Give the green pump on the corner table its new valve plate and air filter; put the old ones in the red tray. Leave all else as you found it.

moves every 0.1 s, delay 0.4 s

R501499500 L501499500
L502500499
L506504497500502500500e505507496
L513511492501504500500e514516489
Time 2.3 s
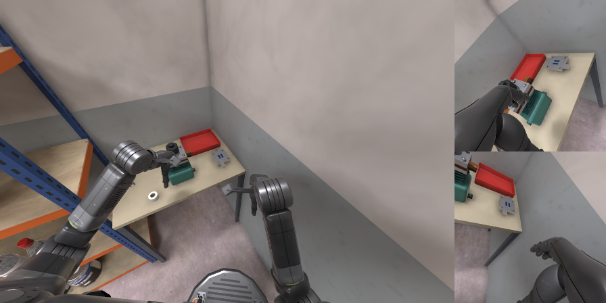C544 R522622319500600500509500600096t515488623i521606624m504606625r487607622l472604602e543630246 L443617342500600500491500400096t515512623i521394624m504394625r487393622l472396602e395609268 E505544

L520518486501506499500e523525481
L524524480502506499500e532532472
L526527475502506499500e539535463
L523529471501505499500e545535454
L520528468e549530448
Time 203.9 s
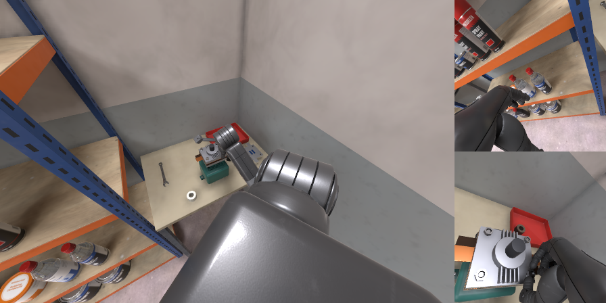C547 R493632370500600500500500600006t518532606i518561608m506543574r490540566l479539560e540627299 L400640231500600500580500441096t515512623i521394624m504394625r487393622l472396602e469630171 E442547

Rt500501500i500499499
Rt500504499i501498498m500500498r500500498l500500498
Rt500507498i501495496m500500497r500500497
R499499499500499500500m500500497l501500497
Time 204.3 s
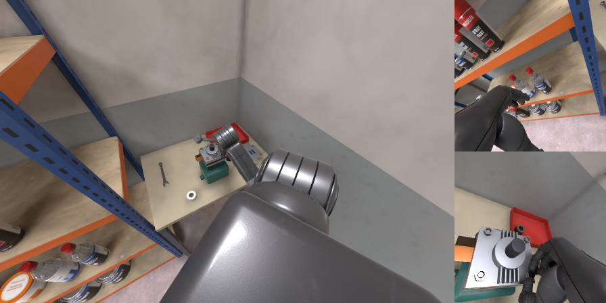C547 R494632370500600500500500600006t518529606i519556608m506543574r490540566l479539560e540627299 L400640230500600500580500441096t515512623i521394624m504394625r487393622l472396602e469630170 E442547

R499498500500497500500t500506498i501493497m500500497r500500497
R499497500500496500500i501492497m500500497r500500497l501501497
R498497501500495500500m500500497
R499497501500495500500m500500497r500500497l500500498
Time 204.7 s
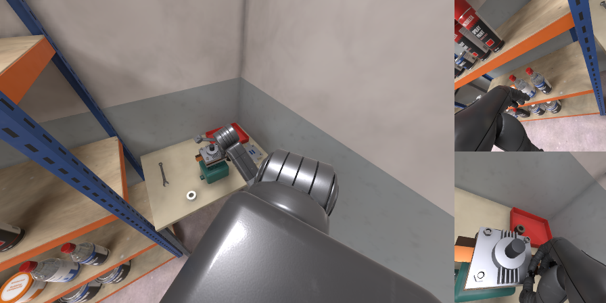C547 R494632370500600499500501600003t518532606i519555607m506543572r490540564l478539558e540627299 L400640230500600500580500441096t515512623i521394624m504394625r487393622l472396602e469630170 E442547

R499498501500496500500m500500497l500500498
R499497500i502492495m500500497r500501497l500500498
R498495500500499500500
R498492500m500500497r500501498l500501498
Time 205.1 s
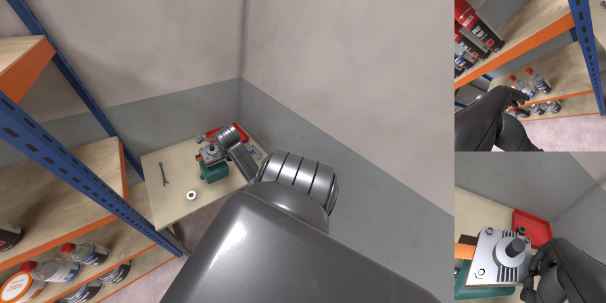C547 R493631370500600499494501600002t518533607i518555609m506544568r490540561l479540555e541626300 L400640230500600500580500441096t515512623i521394624m504394625r487393622l472396602e469630171 E442547

R499489500
R499490500
Rm500501499r499501499l500501499
hold
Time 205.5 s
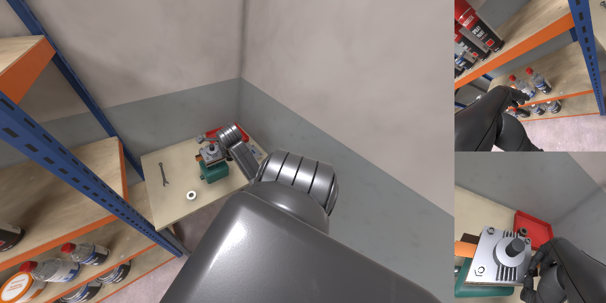C547 R493630370500600499491501600002t518533607i519556609m506544565r490541558l479540553e541626301 L400640230500600500580500441096t515512623i521394624m504394625r487393622l472396602e469630170 E442547

hold
R499487499m500501500r500502499
R497475499
R486466499
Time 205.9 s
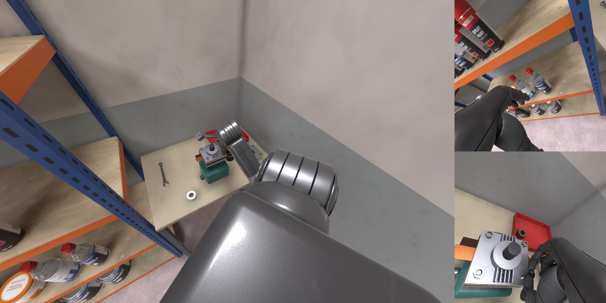C547 R493627370500600499491501600002t518533607i520556609m506544563r490542556l478542551e541626302 L400640230500600500580500441096t515512623i521394624m504394625r487393622l472396602e469630170 E442547

R473470498500499499500
R457486496500496499500
R447505495500494500500
R442521493500494500500
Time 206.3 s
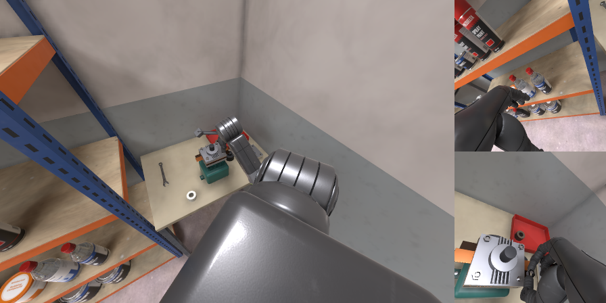C547 R492620370500600500491500600002t518533607i520556609m506545563r490543556l478542551e537624308 L400640230500600500580500441096t515512623i521394624m504394625r487393622l472396602e469630171 E442547

R443525494500495500500
R445528494500495500500
R446530494500495501500
R449535494500495501500e482503491
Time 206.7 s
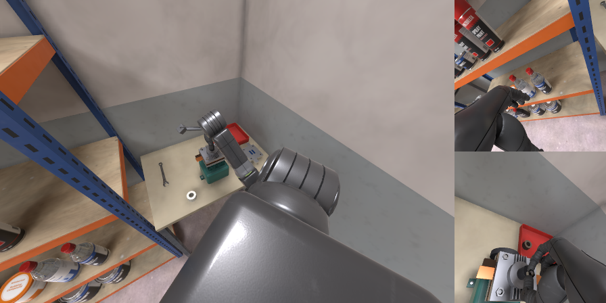C547 R474620368501600500485501599002t518533607i520556609m506545563r490543556l478542551e527624313 L400640230500600500580500441096t515512623i521394624m504394625r487393622l472396602e469630170 E442547

R454540495501495501500
R464548496
R473554496500498501500
R485559498
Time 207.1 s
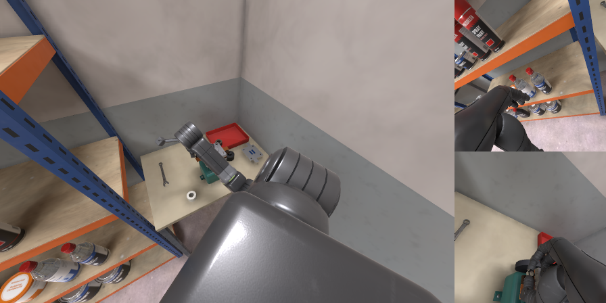C547 R454631366501600499479501598002t518533607i520556609m506545563r490543556l478542551e517625310 L400640230500600500580500441096t515512623i521394624m504394625r487393622l472396602e469630170 E442547

R494560499
R500559499
R501552500
R501540500
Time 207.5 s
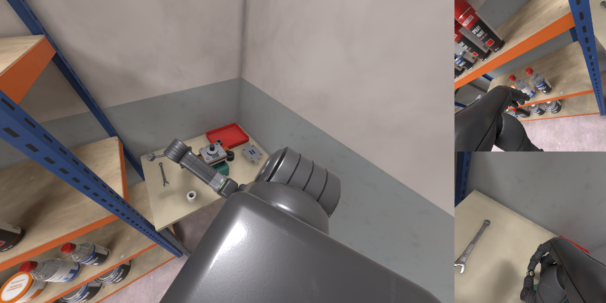C547 R442651365501600500475501597002t518533607i520556609m506545563r490543556l478542551e515626305 L400640230500600500580500441096t515512623i521394624m504394625r487393622l472396602e469630170 E442547

R501527500e503501499
R500514500
hold
R500500500
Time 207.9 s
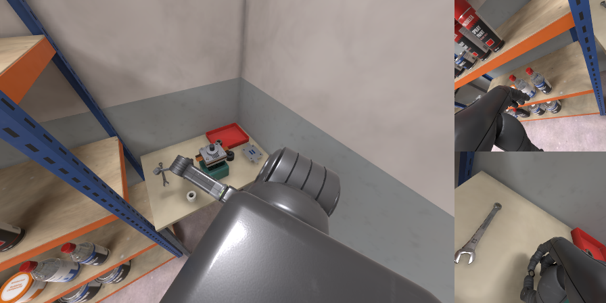C547 R442671364500600499475501597002t518533607i520556609m506545563r490543556l478542551e516628301 L400640230500600500580500441096t515512623i521394624m504394625r487393622l472396602e469630170 E442547

hold
hold
hold
hold
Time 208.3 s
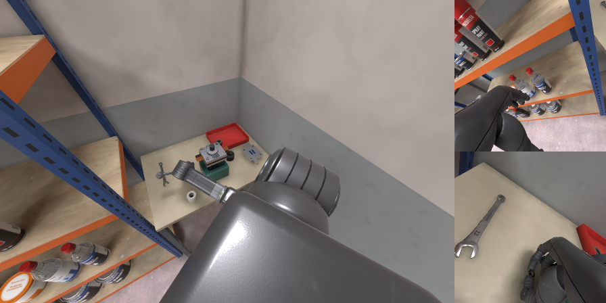C547 R442675364500600500475500597002t518533607i520556609m506545563r490543556l478542551e517628301 L400640230500600500580500441096t515512623i521394624m504394625r487393622l472396602e469630170 E442547

R501499500
Rt501504497
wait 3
R499501500
R499503500
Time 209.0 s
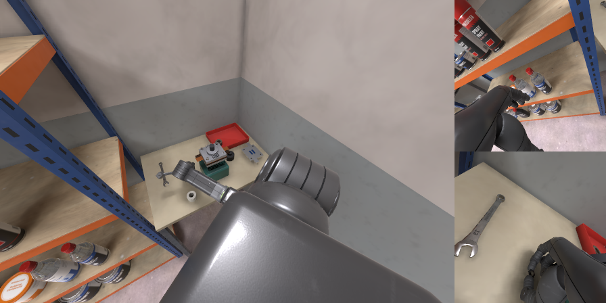C547 R443675364500600500475500597002t518533607i520556609m506545563r490543556l478542551e518628301 L400640230500600500580500441096t515512623i521394624m504394625r487393622l472396602e469630171 E442547

R499504500e501499503
R500504500e503498505
R500503500e503498505
R500504500
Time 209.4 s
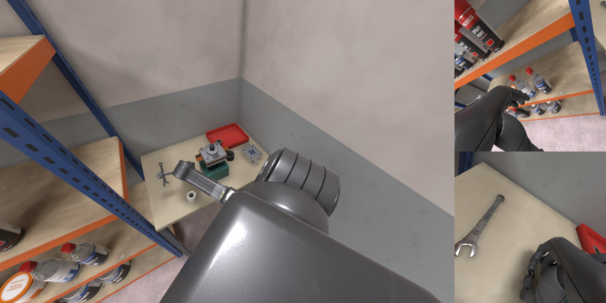C547 R443675364500600500475500597002t519533607i520556609m506545563r490543556l478542551e517628301 L400640230500600500580500441096t515512623i521394624m504394625r487393622l472396602e469630171 E442547

R500499500
hold
hold
hold
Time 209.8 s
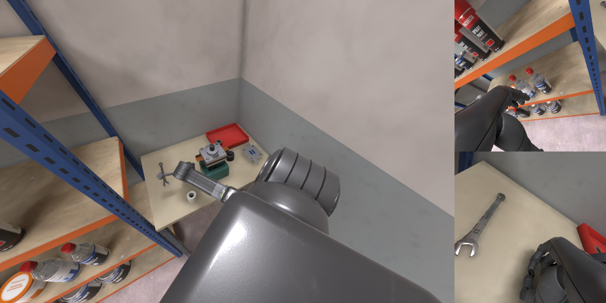C547 R442677365500600500475500597002t519533607i520555608m506545563r490543556l478542551e518627303 L400640231500600500580500441096t515512623i521394624m504394625r487393622l472396602e469630171 E442547

hold
hold
Rt500503499i500494497
Rt500501499i500498499
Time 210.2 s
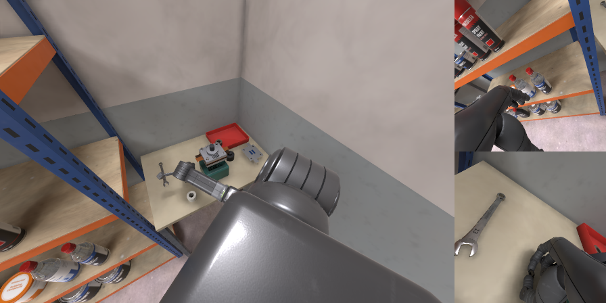C547 R443676365500600500475500597002t519533606i520556608m506545563r490543556l478542551e518627303 L400640230500600500580500441096t515512623i521394624m504394625r487393622l472396602e469630170 E442547

Rt500499500i500501500
Rt500499500
Rt500497500i500501499
Rt500497501i500502500
Rt500494500i500508499m500499502r500499502l500499501
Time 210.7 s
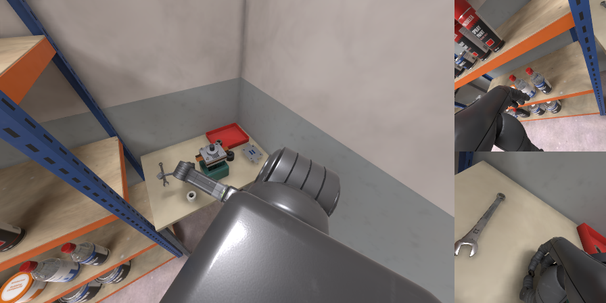C547 R443676365500600500475500597004t519533607i519557609m506545563r490543556l478542551e518627303 L400640230500600500580500441096t515512623i521394624m504394625r487393622l472396602e469630170 E442547

Rt499496500i499507500m500499506r500498504l500498504
Rt499499499m500498507r500496505l501497504
Rt499502499i499501500m500499507r500498506l501499505
Rm500500506r500500504
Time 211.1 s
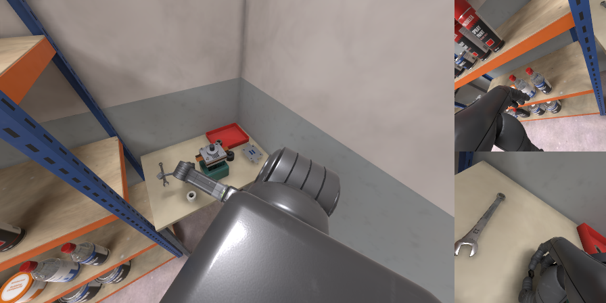C547 R443676365500600500475500597009t519529607i519560608m506545563r490543556l478542551e518627303 L400640230500600500580500441096t515512623i521394624m504394625r487393622l472396602e469630170 E442547

Rt500502500r500501503l500500502
Rt500501500r500500502l500500502
Rm500500501r500500502
Rr500500502l501500502
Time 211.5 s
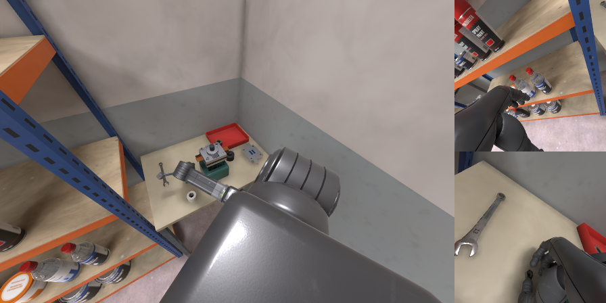C547 R443676365500600500475500597011t518528606i518565608m506543573r490540563l479540557e518627303 L400640230500600500580500441096t515512623i521394624m504394625r487393622l472396602e469630170 E442547

hold
R498493499
R496483499
R491468498
R486457498
R485448498
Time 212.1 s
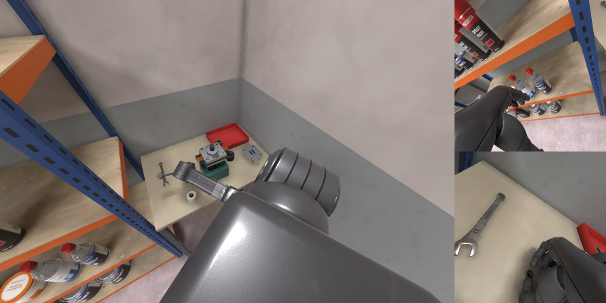C547 R443676364500600500475500597010t518529606i518565608m506543574r490541566l479539559e518627303 L400640230500600500580500441096t515512623i521394624m504394625r487393622l472396602e469630170 E442547

R489444500t500499500
R501445504500496499500t499498500i499502500
R515448510500491499500
R528454514500486500500t500499500
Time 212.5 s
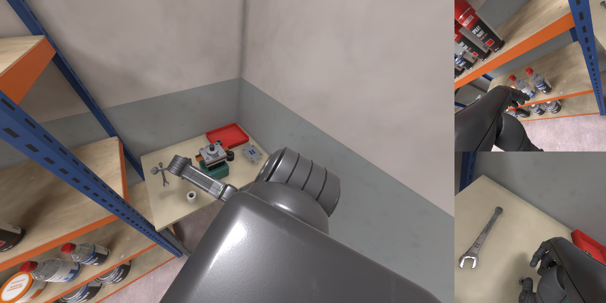C547 R438661364500600500475500597010t518529606i518565608m506543574r490541566l479539559e514626305 L400640230500600500580500441096t515512623i521394624m504394625r487393622l472396602e469630170 E442547

R537459517500484500500
R542463518500483500500
R543464519500483500500
R543465518499484500500
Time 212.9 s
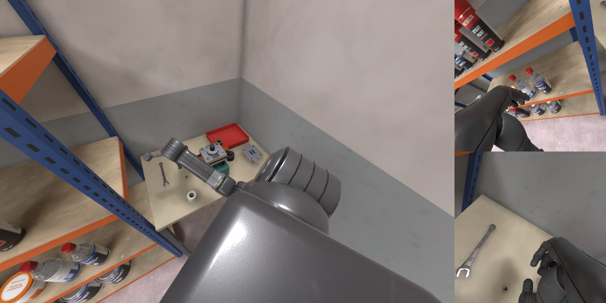C547 R444639368500600500463500593013t517528606i517567608m506544574r490541566l479539559e516624311 L400640230500600500580500441096t515512623i521394624m504394625r487393622l472396602e469630170 E442547

R543465518499484500500
R544466519500484500500
R544468518500483500500
R542475518500483500500
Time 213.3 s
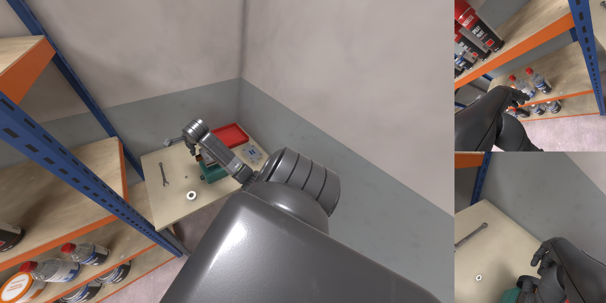C547 R461625375500600500444500583013t518528606i517567608m506544574r490541566l479539559e529620320 L400640230500600500580500441096t515512623i521394624m504394625r487393622l472396602e469630170 E442547

R540485517500485500500
R530507513500489499500
R517529507
R505539502
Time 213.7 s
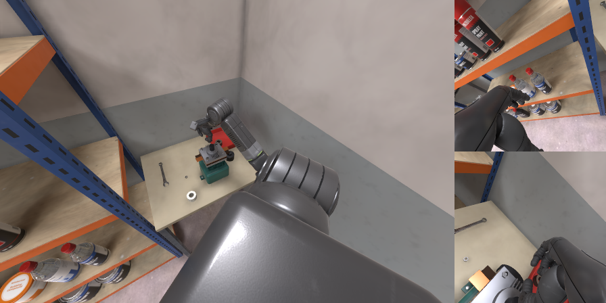C547 R476615381500600500428500570013t518528606i517567608m506544574r490541566l479539559e542613326 L400640230500600500580500441096t515512623i521394624m504394625r487393622l472396602e469630170 E442547

R500533499
R499520499
hold
R499502500
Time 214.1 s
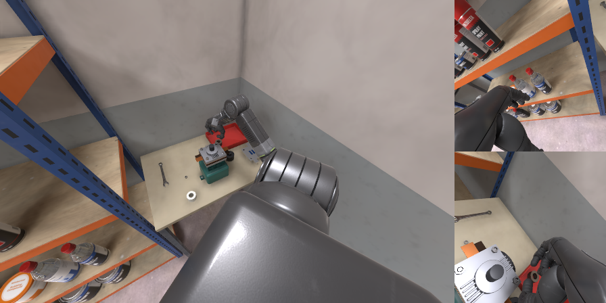C547 R484623385500600500422500562013t518528606i517567608m506544574r490541566l479539559e548614322 L400640230500600500580500441096t515512623i521394624m504394625r487393622l472396602e469630170 E442547

hold
hold
hold
hold
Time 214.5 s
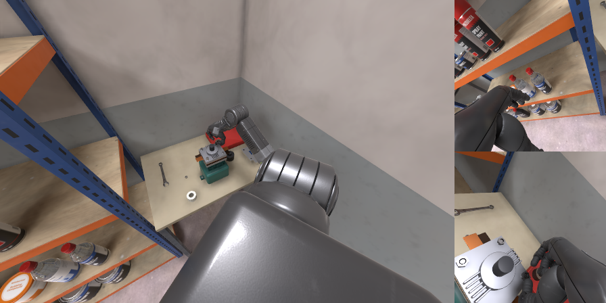C547 R485628385500600500422500563013t518528606i517567608m506544574r490541566l479539559e549615320 L400640230500600500580500441096t515512623i521394624m504394625r487393622l472396602e469630170 E442547

R498499499
hold
R498499499
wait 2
Ri500499499
R498504500500501500500
R499509500499502501500i500499500
R499511500
R499508500500501500500
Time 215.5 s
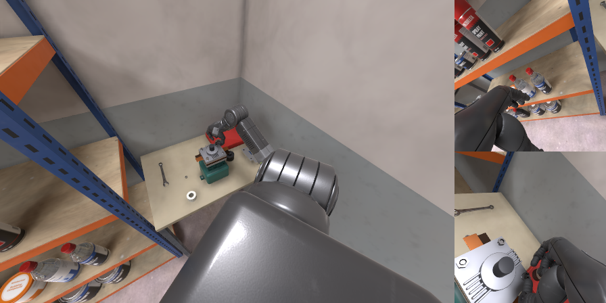C547 R484628385500600500422500563013t518528606i517567608m506544574r490541566l479539559e549615320 L400640230500600500580500441096t515512623i521394624m504394625r487393622l472396602e469630170 E442547

R499505500
hold
hold
Rt500503500i500497500
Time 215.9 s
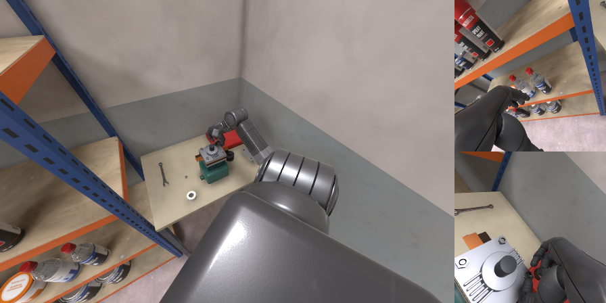C547 R484631385499600499423500564012t518528606i517566608m506544574r490541566l479539559e549616318 L400640230500600500580500441096t515512623i521394624m504394625r487393622l472396602e469630170 E442547

Rt500505500i501495500
Ri501495500
Ri501495500
Rt500497500i500495500
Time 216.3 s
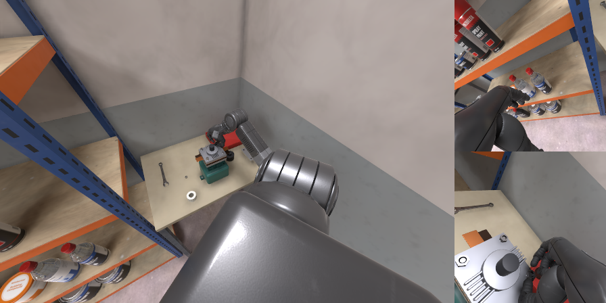C547 R484632385500600500423500564012t518528606i517565608m506543574r490541566l479539559e549617318 L400640230500600500580500441096t515512623i521394624m504394625r487393622l472396602e469630170 E442547

Rt500497500i500495500
R498499500i500495500
Ri501495500
Ri501495500
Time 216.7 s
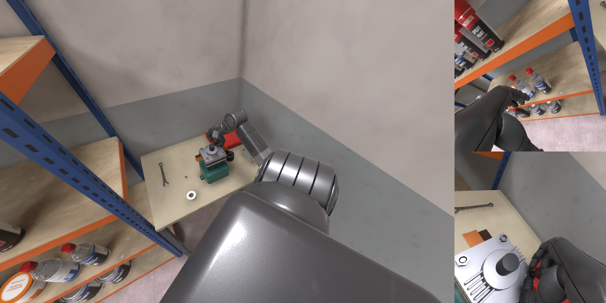C547 R484632385500600500423500564006t517531607i518559608m506544574r490541566l479539559e549617318 L400640230500600500580500441096t515512623i521394624m504394625r487393622l472396602e469630170 E442547

R499499499t500503499i500498498
Rt501506498i501496497m500500497r500500498l500500498
Rt501508497i501494495r500500497
Rm500500497l501500497
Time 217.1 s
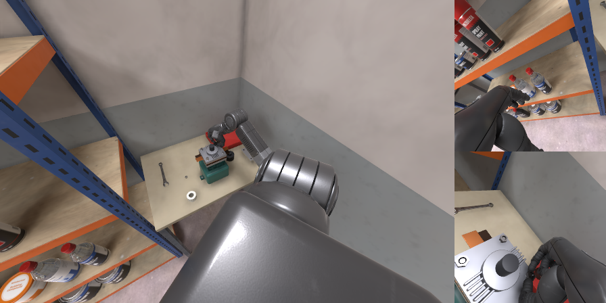C547 R484632385500600500423500564006t517528607i519554609m506543574r490541566l479539559e549617318 L400640230500600500580500441096t515512623i521394624m504394625r487393622l472396602e469630170 E442547

R498498500500498500500t500506498i502491496m500500497r500500497
R498498500500496500500i502492496m500500497r500500497l501501498
R498497500500495500500m500500497l500500498
R498497500500495500500t500505496m500500497r500500497l500500498
